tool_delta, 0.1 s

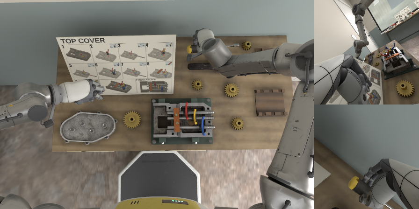R 168 985 430, 0 100 0, -8 0 100, 26, tips 15 28 134, 27 70 135, 7 70 135, -11 47 60. L -217 856 185, 33 94 8, -89 34 -31, 0, tips 22 -48 87, 19 -51 134, 6 -47 80, -11 -43 72. Base. Camera 1051, -1 98 18, 100 1 0

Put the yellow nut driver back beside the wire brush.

R501500516500498501485t502540483i496480493m499481492r500500500 L500500500t500500501i500500500m500500500r500500500 B500500500
